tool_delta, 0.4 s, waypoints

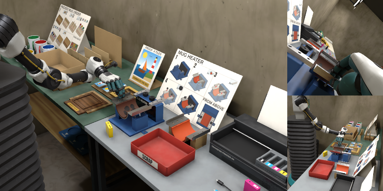R -113 838 1533, 36 81 -46, 51 -58 -63, 0, tips 15 44 122, 24 56 125, 7 55 126, -10 42 57, -22 42 51. Base. Camera 952, 0 48 88, 100 0 0

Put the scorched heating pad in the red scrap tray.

R500510485499500500500t509545466i494472484m497472480r500501500l500500500 B500500500
